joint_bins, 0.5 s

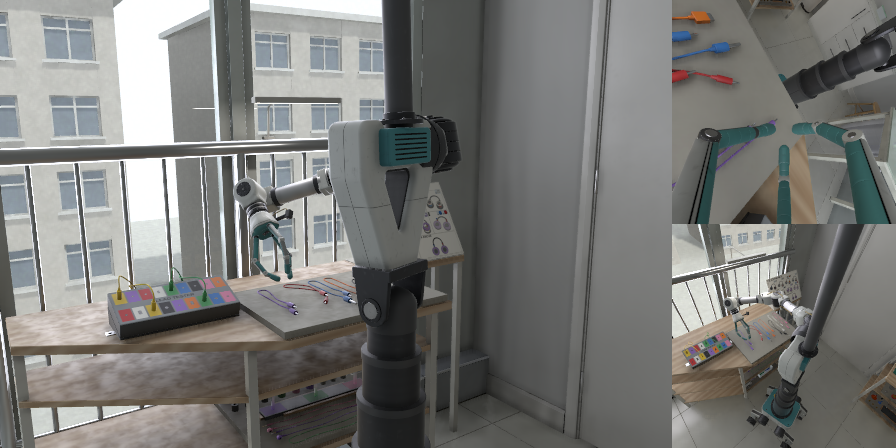R joints 80 33 -97 59 -61 108 104, 463 -145 119, -70 20 -68, -9 93 37, 27, tips 0 -20 200, 17 10 200, -17 10 200. Torso joints 345. Base. Camera -628 870 533, 65 -74 -18, -75 -66 -1

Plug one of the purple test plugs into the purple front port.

119 130 127 136 124 116 129 39 128 128 128 128 128 128 128 128 128 128 128 128 128
